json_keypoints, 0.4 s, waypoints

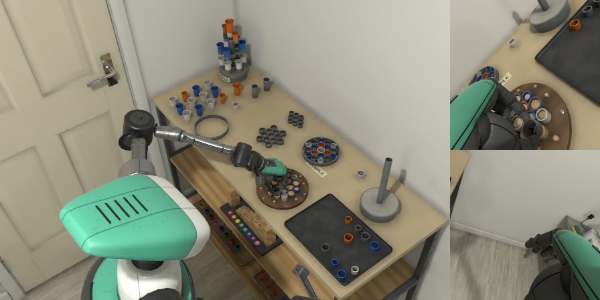R 454 -229 262, 0 0 -100, 100 0 0, 96, tips 15 -12 123, 21 106 124, 4 106 125, -13 107 122, -28 104 102. L 482 388 60, 3 -1 -100, -99 -10 -3, 13, tips 15 -26 125, 15 -64 126, 7 -45 64, -10 -42 57, -22 -42 52. Base. Camera 154 -679 1395, 11 69 -71, 97 -23 -8
{"right": {"points": [454.5, -228.9, 381.9, 396.3, -228.8, 261.9, 512.3, -228.9, 261.8], "thumb": [14.9, -12.0, 123.1], "index": [21.1, 105.6, 124.2], "middle": [3.9, 106.3, 125.3], "ring": [-12.5, 106.7, 121.6], "little": [-28.2, 104.3, 102.2]}, "left": {"points": [478.1, 389.0, 179.9, 465.4, 386.3, 59.5, 498.0, 389.6, 60.5], "thumb": [15.0, -26.4, 124.7], "index": [15.4, -63.6, 125.6], "middle": [6.5, -44.6, 64.4], "ring": [-9.9, -42.4, 57.1], "little": [-21.7, -41.5, 51.7]}, "base": [0.0, 0.0, 0.000]}

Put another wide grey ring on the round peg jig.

{"right": {"points": [454.4, -228.8, 382.0, 396.4, -228.8, 262.0, 512.4, -228.9, 262.0]}, "left": {"points": [479.4, 389.2, 171.1, 472.9, 387.5, 50.9, 492.8, 389.4, 51.4], "thumb": [16.0, -35.6, 122.7], "index": [16.8, -55.8, 123.4], "middle": [6.5, -44.8, 64.5], "ring": [-10.0, -42.6, 57.1], "little": [-21.4, -41.6, 51.6]}}
